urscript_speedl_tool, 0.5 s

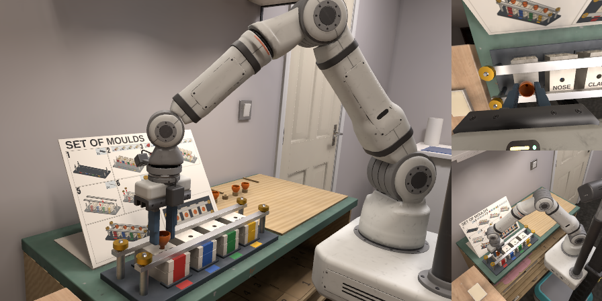R -113 310 655, 0 100 0, 64 0 77, 31. Base. Camera 1286, 1 18 98, 100 -6 0

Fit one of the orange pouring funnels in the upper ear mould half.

speedl(in_tool([0.001, 0.000, 0.018, 0.00, 0.00, 0.00]), a=5)
rq_move(189)
set_base([0.000, 0.000, 0.000])
